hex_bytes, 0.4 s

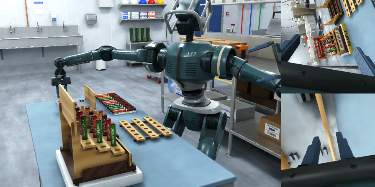R -497 491 1787, 0 100 0, -92 0 -40, 34. L 436 200 1123, -89 34 31, 23 91 -35, 110. Base. Camera 567, 0 26 97, 100 2 0

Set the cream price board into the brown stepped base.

8177F29A7800800800B19800800800800800800000800800800
